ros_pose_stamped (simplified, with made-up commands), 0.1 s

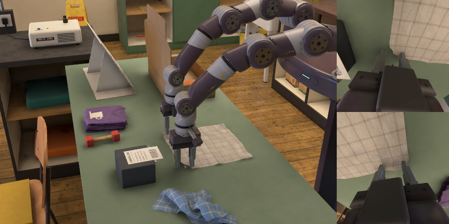R 572 -111 24, 0 0 -100, 100 0 0, 48. L 594 113 21, 0 0 -100, -100 1 0, 38. Base. Camera 917 1208 815, -21 -86 -47, -97 24 -1
right_pose: {position: {x: 0.5717, y: -0.1111, z: 0.0239}, orientation: {x: -0.705, y: -0.709, z: 0.002, w: 0.000}}
right_gripper: {position: 0.0482}
left_pose: {position: {x: 0.5940, y: 0.1130, z: 0.0213}, orientation: {x: -0.703, y: 0.711, z: 0.001, w: 0.002}}
left_gripper: {position: 0.0384}
base: {forward: 0.0000, left: 0.0000, turn_left: 0.000}

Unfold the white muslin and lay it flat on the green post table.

right_pose: {position: {x: 0.5720, y: -0.1106, z: 0.0328}, orientation: {x: -0.706, y: -0.708, z: 0.002, w: 0.000}}
left_pose: {position: {x: 0.5998, y: 0.1130, z: 0.0221}, orientation: {x: -0.703, y: 0.711, z: 0.000, w: 0.003}}
base: {forward: 0.0000, left: 0.0001, turn_left: 0.000}
